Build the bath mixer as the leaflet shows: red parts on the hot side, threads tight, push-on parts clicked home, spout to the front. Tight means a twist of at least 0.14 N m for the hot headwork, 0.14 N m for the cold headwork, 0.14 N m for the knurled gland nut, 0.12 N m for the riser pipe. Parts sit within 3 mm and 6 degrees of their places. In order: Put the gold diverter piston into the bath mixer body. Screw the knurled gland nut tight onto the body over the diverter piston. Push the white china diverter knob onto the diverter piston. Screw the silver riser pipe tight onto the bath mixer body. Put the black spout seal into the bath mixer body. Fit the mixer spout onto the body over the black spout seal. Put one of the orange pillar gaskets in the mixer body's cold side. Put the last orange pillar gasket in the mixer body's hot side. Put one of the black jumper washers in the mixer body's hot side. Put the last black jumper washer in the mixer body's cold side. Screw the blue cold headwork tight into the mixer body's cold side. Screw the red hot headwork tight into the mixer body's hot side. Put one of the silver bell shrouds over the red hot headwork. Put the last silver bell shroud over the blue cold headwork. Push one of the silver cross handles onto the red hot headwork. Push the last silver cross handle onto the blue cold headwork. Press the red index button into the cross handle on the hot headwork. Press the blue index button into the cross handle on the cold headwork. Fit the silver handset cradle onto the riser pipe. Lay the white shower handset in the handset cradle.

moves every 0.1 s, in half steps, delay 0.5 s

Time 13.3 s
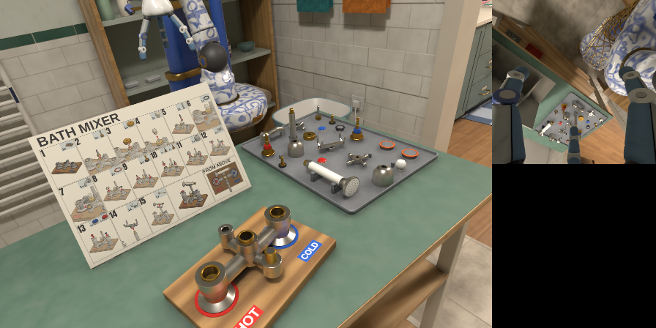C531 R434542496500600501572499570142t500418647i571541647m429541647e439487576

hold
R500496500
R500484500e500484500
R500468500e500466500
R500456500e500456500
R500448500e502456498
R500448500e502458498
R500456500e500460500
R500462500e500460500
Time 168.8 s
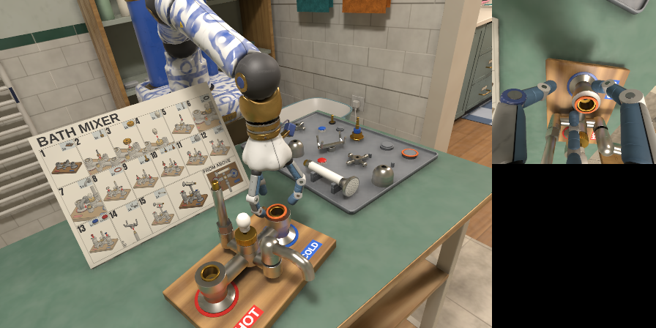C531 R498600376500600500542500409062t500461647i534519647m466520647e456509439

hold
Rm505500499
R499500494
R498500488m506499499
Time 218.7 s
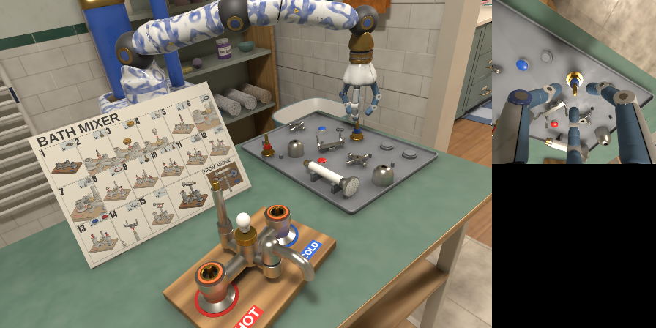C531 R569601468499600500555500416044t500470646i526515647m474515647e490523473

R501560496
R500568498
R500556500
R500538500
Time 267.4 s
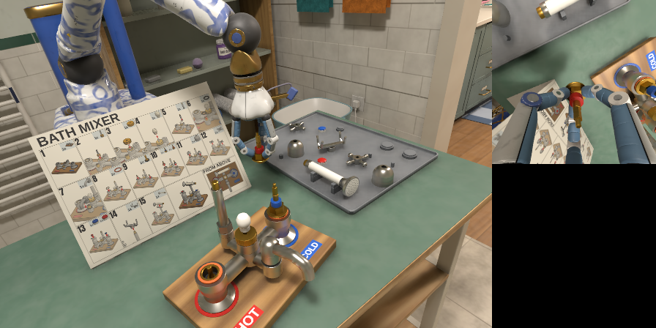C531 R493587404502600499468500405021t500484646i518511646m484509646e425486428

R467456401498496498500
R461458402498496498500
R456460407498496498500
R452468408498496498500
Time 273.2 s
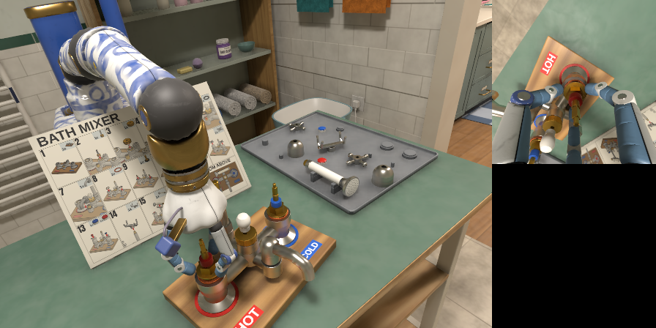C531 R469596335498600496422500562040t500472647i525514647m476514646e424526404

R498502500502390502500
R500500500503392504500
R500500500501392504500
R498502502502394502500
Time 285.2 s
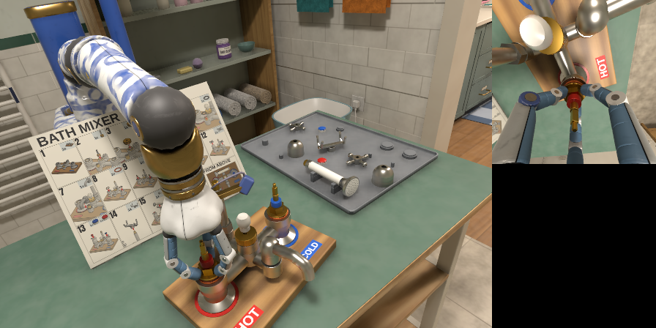C531 R469597335501600500485500401025t500481646i519509648m484514647e422527402

R498502500502608498500
R500502500502606498500
R500502500500606500500
R500502500500598500500t500518491i473488484m522483484
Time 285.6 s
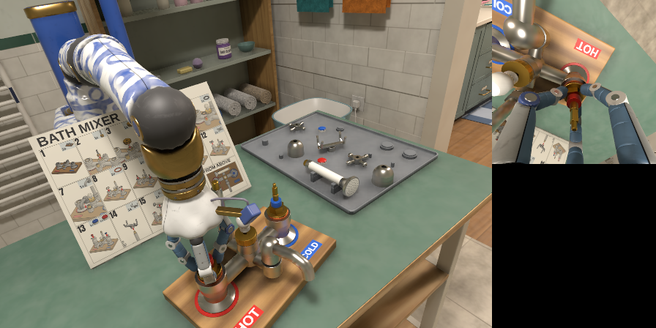C531 R469597335500600500419500442025t500481646i520508648m484514647e423528403

R500502500500582498500t500510494i482493490m514488490
R500502500500558498500t500498499i496501497m500496497
R500502500500530500500t500492500i504506499m492501499e491500498
R500502500500510500500t500491501i505507500m492501500
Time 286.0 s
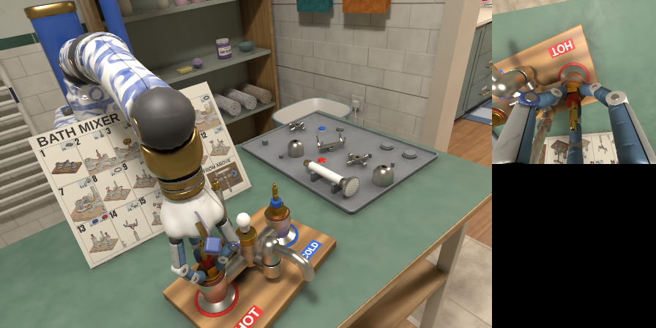C531 R469597336500600500401500517025t500481646i520508648m484514647e424527403

Rt500492501i507507500m492502501
R500498500t500497500i503502500m496501500
R500498500500492500500i501500500m499501500
R500500500500470500500t500501500
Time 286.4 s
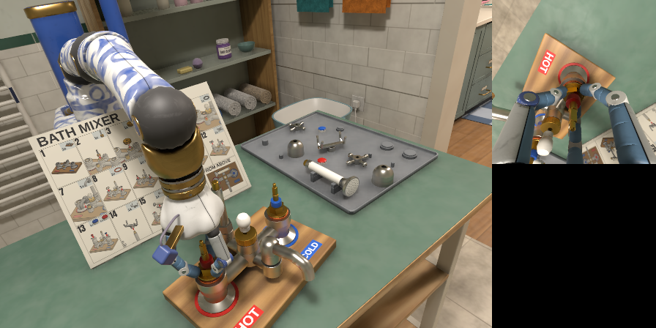C531 R469597336500600500428500570026t500480646i519508647m483513647e425527404

R500500500500444500500
R500500500500416500500
R500500500500400500500
R500500500500392502500
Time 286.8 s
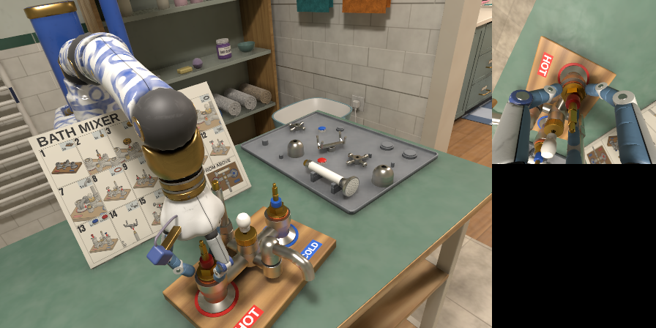C531 R469598336500600500431500573042t500471647i525515646m475514646e424527403

R500498500500392502500
R500498500500394500500
R498500500500392500500
R498500500498390500500
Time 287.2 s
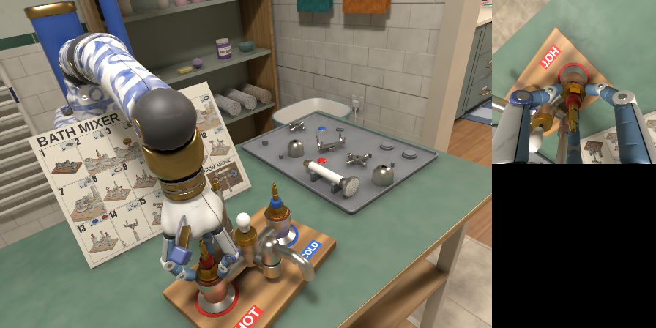C531 R469598336500600500409500540041t500472646i524514646m475514646e423527403

R500500500500392500500
R500498500500394500500
R500500500500392502500
R500498500498392502500
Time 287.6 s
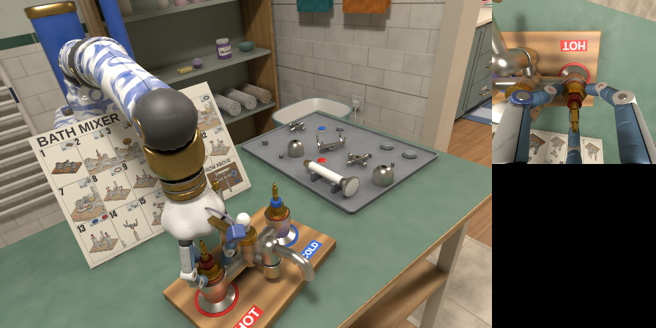C531 R469598336500600500412500453041t500472647i524514646m475514646e423528402

R500500500498392500500
R498500500500390500500
R498500500500392502500
R500500500500392502500
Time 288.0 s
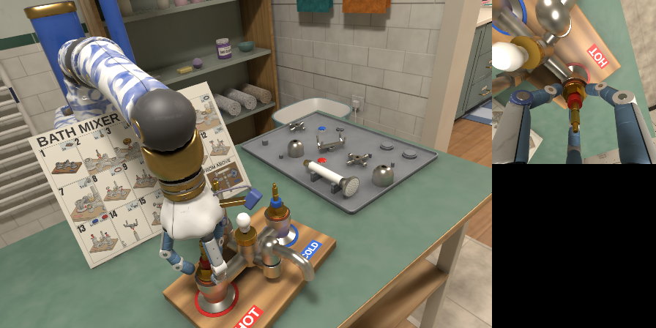C531 R469598336500600500465500406041t500472647i524514646m475514646e422528402

R500500500500392500500
R500500500500392500500
R500498502500390502500
R500500502498392502500
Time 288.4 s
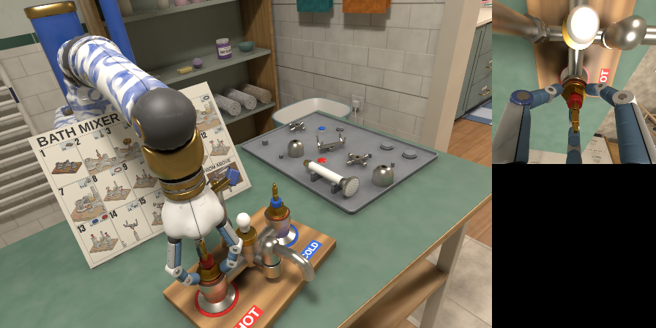C531 R469597336500600500544500410041t500472647i524514646m475514646e421527402

R500500500498392500500
R498498500500392500500
R500500500500392502500
R500500500500392502500
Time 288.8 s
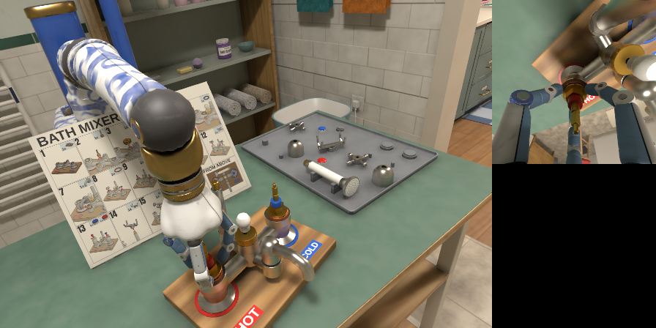C531 R469598335500600500596500471041t500472647i524514646m475514646e421529401

R500500500500398500500t500504500i497498500m503498500
R498500500500416500500t500505500i496498500m504498500
R500498500500440500500t500505500i496498500m504498500
R502500500498468500500t500505500i496498500m504498500
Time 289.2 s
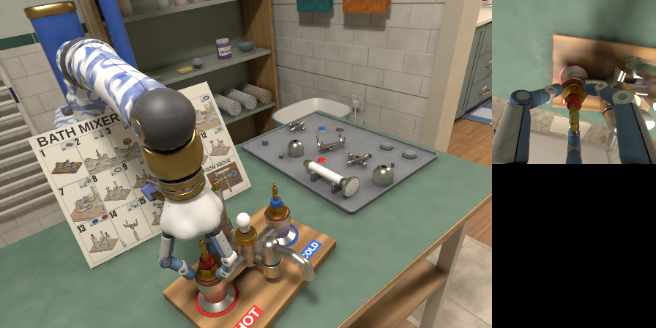C531 R469597336500600500587500550041t500472647i524514646m475514646e420528401

R500500500t500505500i496498500m504498500
R498500500500500500500t500505500i496497500m504497500
Rt500505500i496497500m504497500
Rt500500499i496497500m500499500
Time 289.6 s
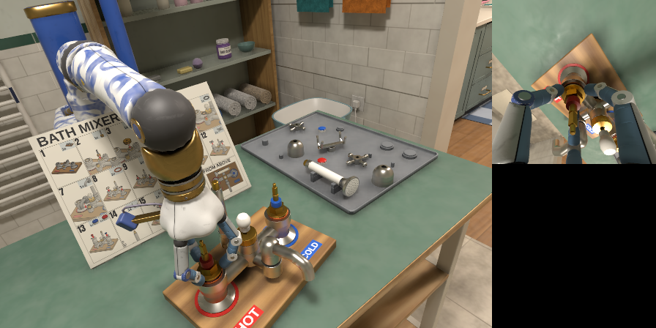C531 R469598336500600500531500595036t500475647i523513647m477513646e420529401

R500502500500508500500t500503499i498499499m503498499
R500502500500530500500t500510495i489494494m512493494
R500502500500558500500t500518492i480489488m521488488
R500502500500584500500t500521489i475486484m525484484
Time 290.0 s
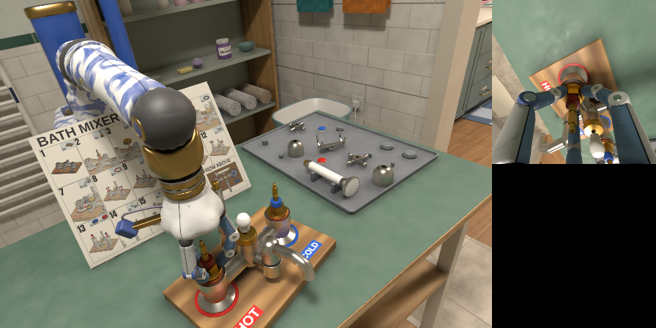C531 R469597336500600500517500599027t500480647i518511647m480512647e420529401

R500502500500602498500
R500502500500608498500t500520490
R500502498500608500500e498508498
R500502498502610500500
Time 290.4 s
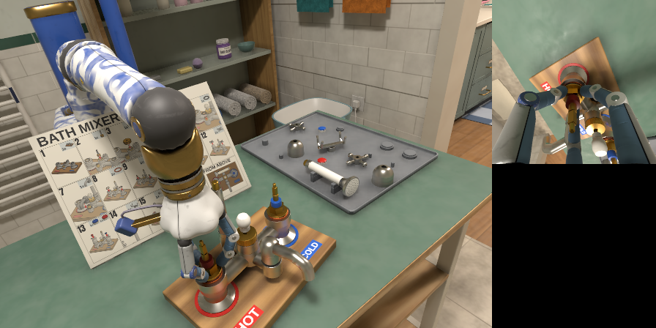C531 R469597336500600500526500596026t500480647i518510647m481512647e420529401

R498502498502610498500
R498502498500610500500
R498502498500608500500
R498502498500610500500
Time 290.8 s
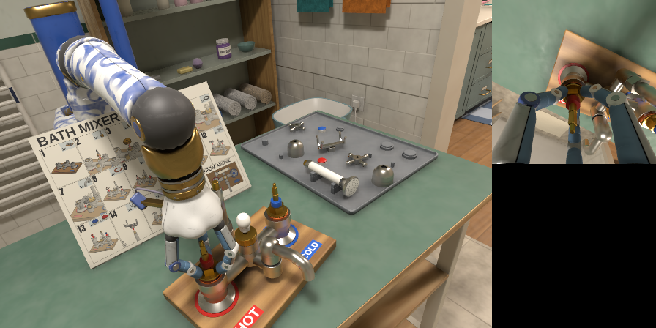C531 R469597336500600500582500557026t500481646i518510647m481512647e420527401

R498502498500608500500
R498502498500608500500
R496502501500610500500
R496502501502608500500
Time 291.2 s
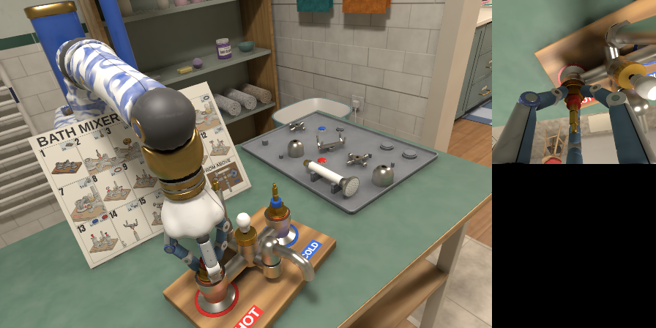C531 R469597336500600500598500479026t500481646i518510647m481513647e420528401

R496502501502608500500
R496502501500610500500
R496502501500608500500
R496502501502608500500
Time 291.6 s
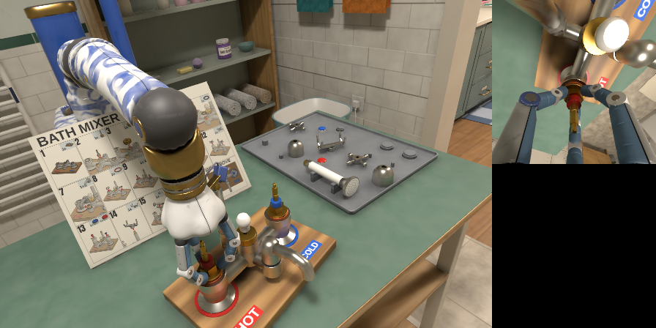C531 R469597336500600500551500414026t500481646i518510647m482513647e421528401

R498502500502610500500
R498502500502610500500
R498502502502610500500
R498502502502608500500
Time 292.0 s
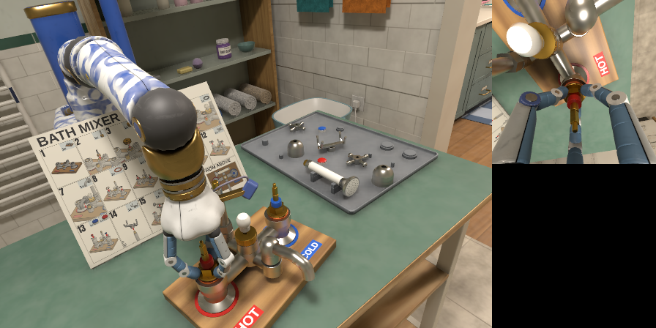C531 R469598336500600499472500404026t500482646i519509647m483514647e422527402

R498502502500608500500
R498502502500608500500
R498502502502602498500t500519490i474488484m522484485
R498502500502586498500t500511494i482493490m514489491
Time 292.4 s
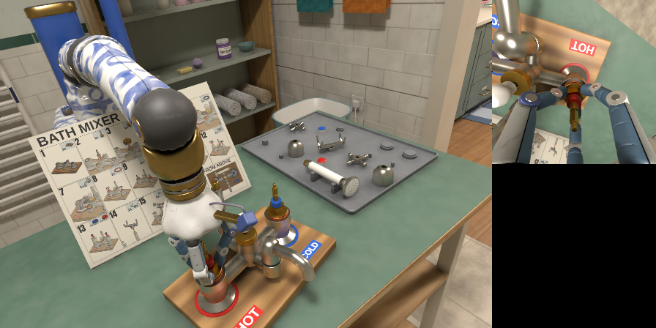C531 R469598335500600500411500455026t500481647i520508647m483514647e423528402

R498502500502560500500t500499498i496501497m501496497
R500502500500532500500t500492500i504506500m494501500
Rt500492500i506507500m493502500
Rt500492501i507507501m492503501
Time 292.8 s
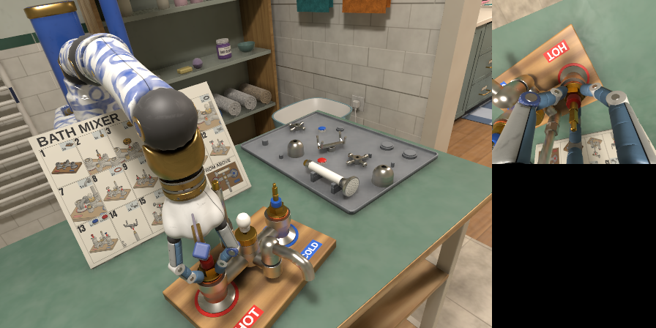C531 R469598335500600499406500533026t500481647i520508647m483513647e424527403

Rt500497500i503503500m496502500
R500498500500492500500i501500500m499500500
R500498502500470500500t500501500
R500500500500444500500
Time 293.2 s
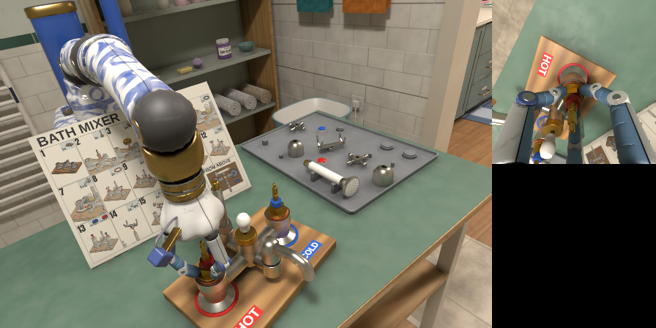C531 R469598336500600500431500573028t500478646i519509646m481512646e424527403

R500500500500418500500
R498500500500400502500
R498498500500392502500
R500500500498392500500
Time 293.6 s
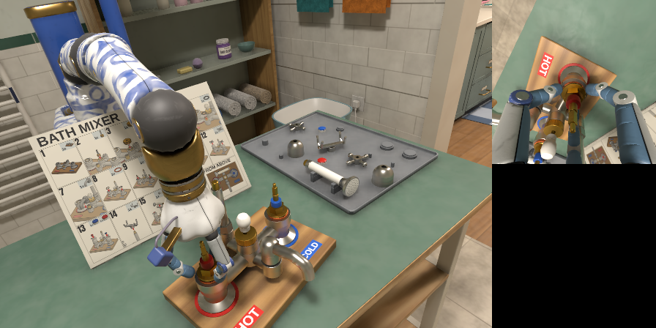C531 R469598335500600500430500571042t500471646i525515646m475514646e424527403

R500500500500392500500
R500498500500392500500
R500500500500392500500
R500498500498392500500
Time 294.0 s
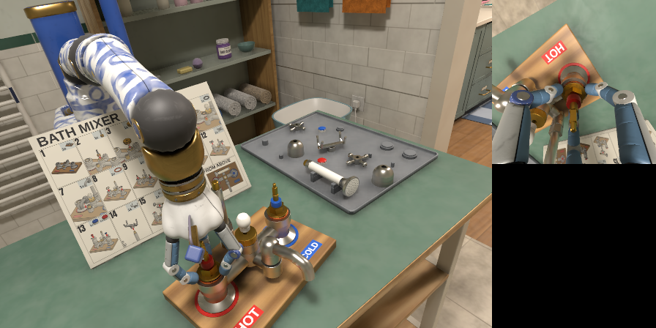C531 R469598336500600500403500522041t500472646i525514646m475514646e424527403

R498500500498392502500
R500500500500392502500
R500500500500392500500
R500500500500392500500
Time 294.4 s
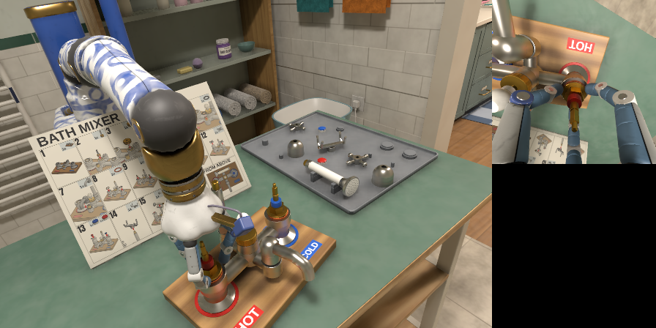C531 R469598336500600500417500445041t500472646i525514646m475514646e423528403

R500498500500392502500
R500500500500392502500
R500500502500390500500
R498500500498394500500
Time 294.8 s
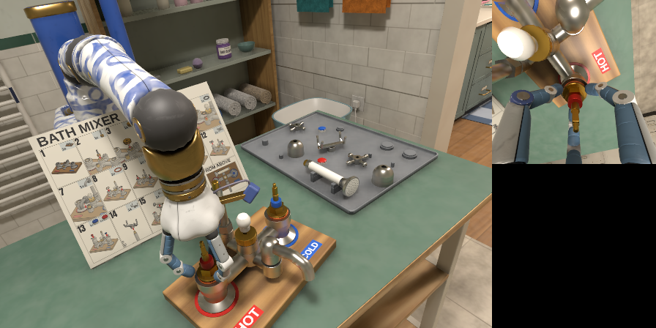C531 R469598336500600500483500402041t500472646i525514646m475514646e423528402

R498500500498394500500e490498492
R500498500500392502500
R500498500500392502500
R500500500500392500500
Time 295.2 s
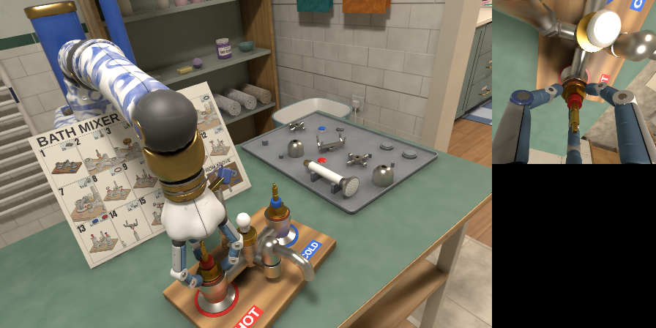C531 R469598336500600500560500420041t500472646i525514646m475514646e422529402

R500502500500394500500
R498500500498392500500
R500500502498392500500
R500498500498398502500t500504500i497498500m503499500
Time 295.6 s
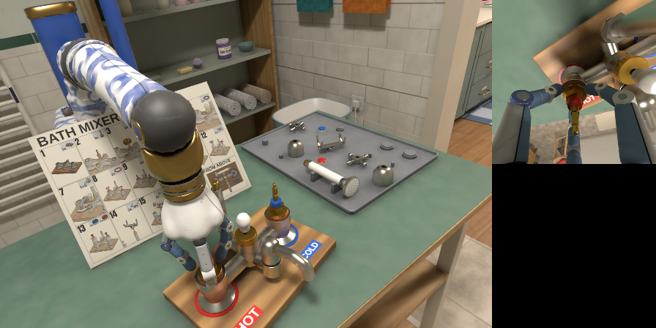C531 R469598336500600500599500488041t500472646i525514646m475514646e421529401

R502500500500418502500t500505500i496498500m504498500
R500500500500440500500i496498500
R498498500500470500500t500505500i496498500m504498500
R498498500500492500500t500499500i496498500m504498500
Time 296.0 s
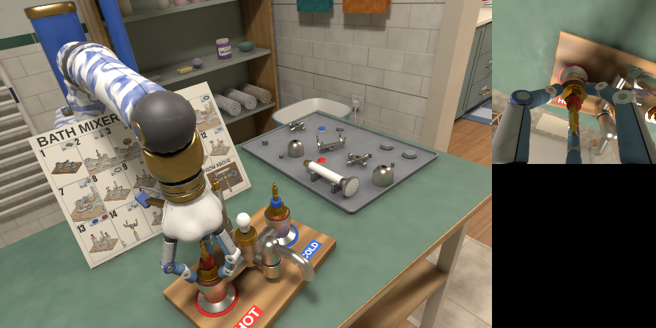C531 R469598336500600500577500564041t500472646i525514646m475514646e420529401

Ri496498500m504498500
R500500500i496498500m499500500
R500500500500508500500t500499500i496498500m499501500
R500502500500530500500i495497500
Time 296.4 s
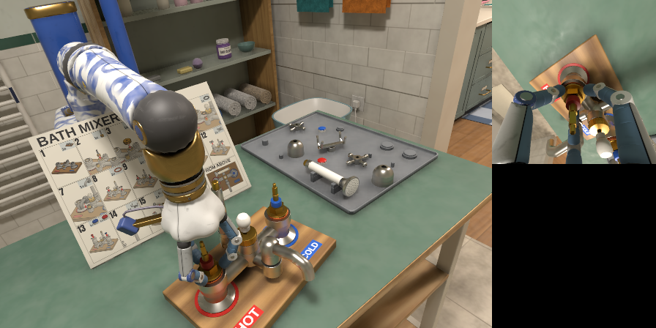C531 R469598336500600500524500597033t500476647i522512647m478512646e420530401

R500502500500556500500
R502502500500582498500i494498500
R502502500500600498500t500505498i492498496m507496497
R502504500500608498500t500513495i482493490m516490492
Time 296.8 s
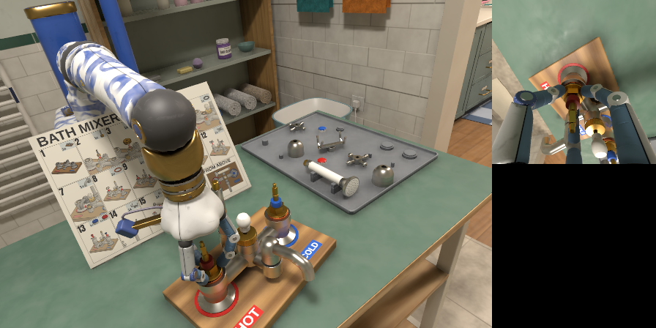C531 R469598336500600500521500598029t500476647i518510647m480511647e420530400

R502504498500608500500t500519491i474488483m524486486
R500502498500610500500m524486486
R500502498500610498500
R499502496500610498500
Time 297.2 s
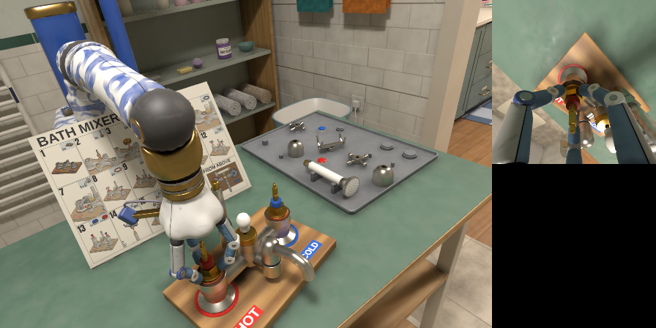C531 R468597336500600500556500583030t500475647i518507648m479512647e420529401

R497502496500610500500
R497502496500608500500
R497502496500608500500
R495502497500608500500
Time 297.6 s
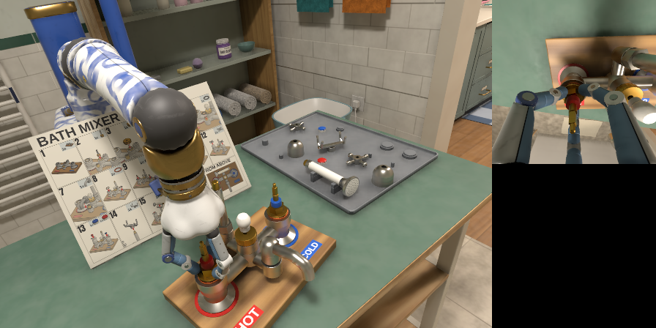C531 R469598336500600500599500517024t500481645i518506647m482511646e421528401

R496502499500610502500e498500500
R494502499500610502500
R494502499500608500500
R494502501500610502500
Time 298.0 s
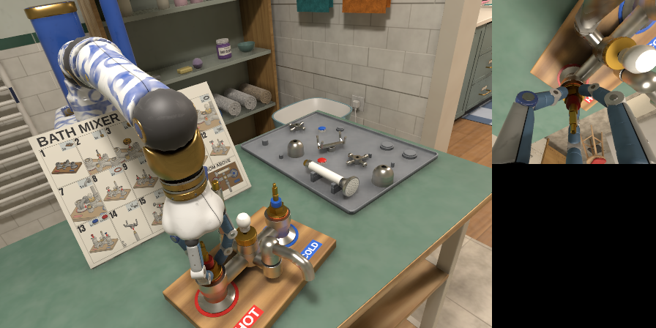C531 R469598336501600500580499440023t500481644i518507647m482511645e422528402

R494502501502610502500
R495502503502610500500i472488483m519487488
R495502503502610500500
R495502503502608502500
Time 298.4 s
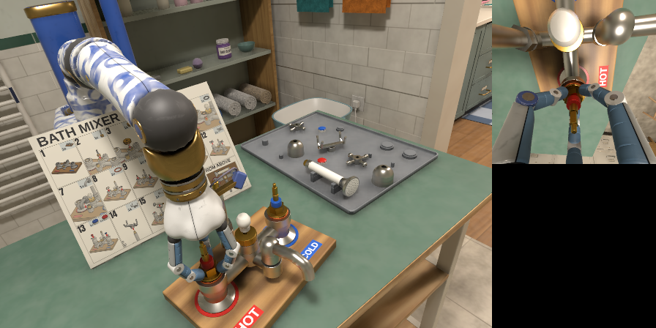C531 R469598336501600500512500401023t500481644i518507647m483511645e422528402

R496502503502608502500
R497502505502608500500
R497502505502608500500
R499502504504610499500
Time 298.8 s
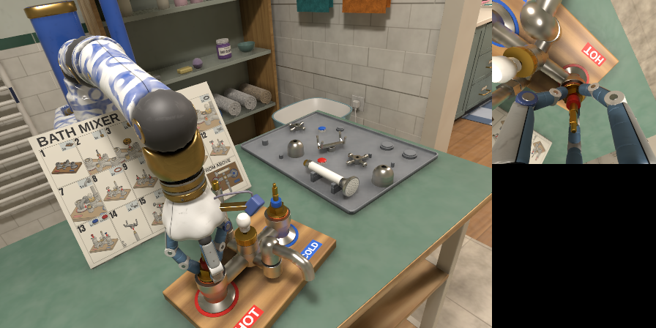C531 R469598335501600499436500423023t500481644i519506647m483511645e422527402

R499502504504602497500t500510496i481492490m513492493
R499502504502584498500t500502499i495498498m503498499
R501502504502562500500t500499500i501500500m500501500
R501502504502532500500t500499500i502501500m499501500
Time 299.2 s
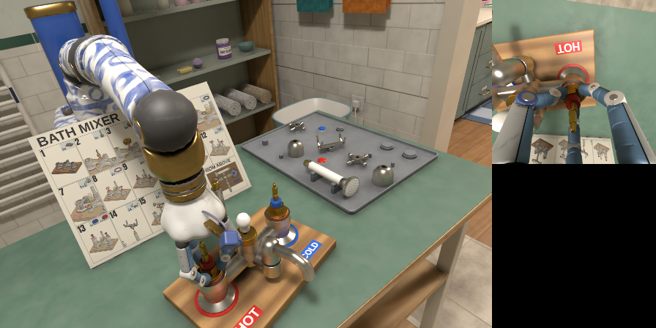C531 R469598335500600499400500493023t500480645i518506647m483510645e423527403

R500502502t500499500i502502500m498501500
Rt500498500i502503500m497501500
Rt500496499i504504500m496502500
Ri504504500m495502500
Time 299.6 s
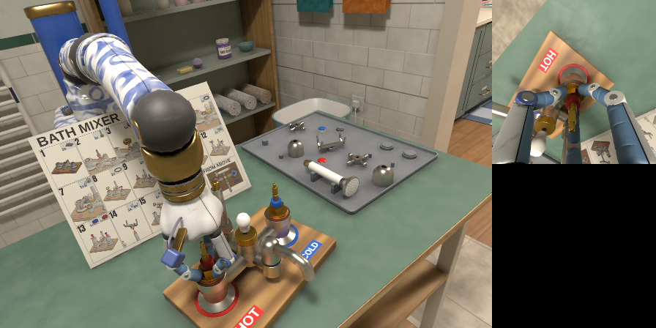C531 R468598335500600499422501562024t500479645i519506647m483510645e424527403

Rt500499500i504504501m498501500
R500498500500482500500i502503500m499500500
R500498500500458500500t500500501i502504500m499500501
R500500500500432500500t500498501i500504499m498501501
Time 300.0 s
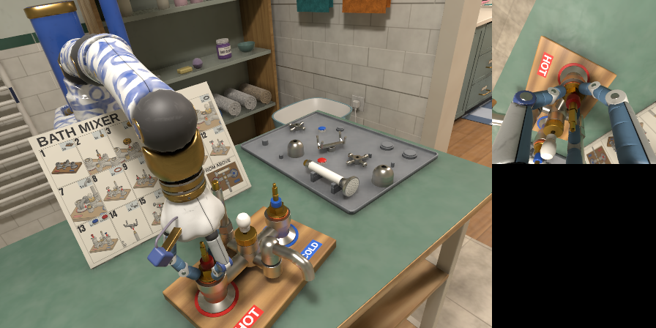C531 R469598336500600500431500572028t500477645i521506647m482511645e424527403

R500500500498412500500t500498501
R500498500498402500500t500498501
R498498500500400502500
R500500498500398502500
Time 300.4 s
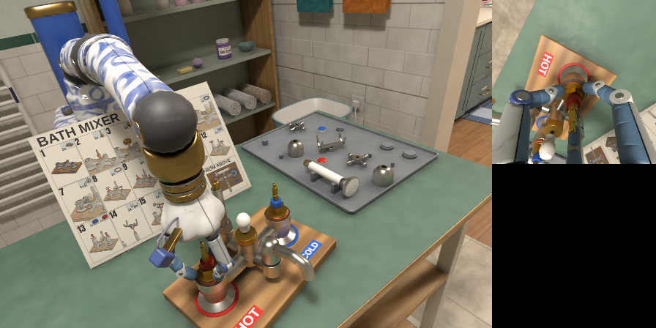C531 R469598336500600500427500569036t500475645i525510647m478513645e424528403

R500502500500400500500
R500498500500398500500
R500498500500398500500
R500500500500400500500
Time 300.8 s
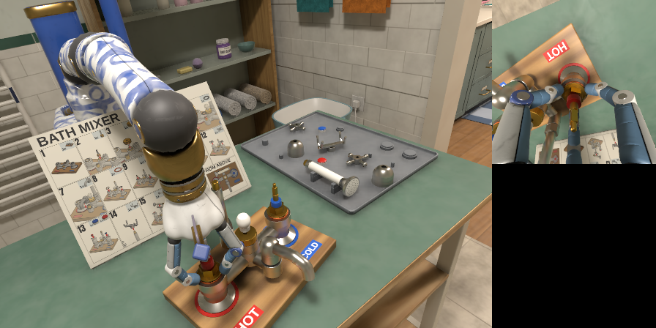C531 R469598336500600500401500515039t500473646i525514646m477514646e424527403

R498500500500400500500
R498498500498400500500
R500500500498398502500
R500500502500400502500
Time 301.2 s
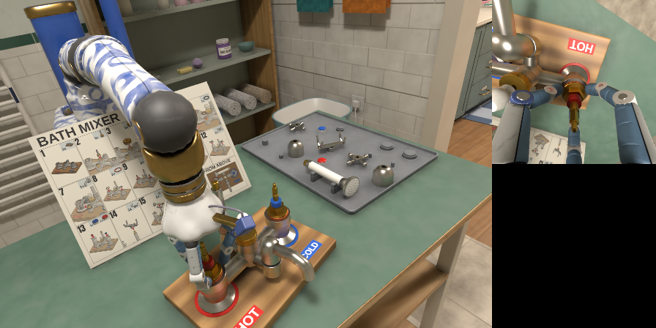C531 R469598336500600500418500442040t500472646i525514646m477514646e423528403

R500500500500400502500
R500498500500400500500e491502496
R500500500500400500500t500501500i499500500
R498500500500416500500t500504500i496498500m503498500
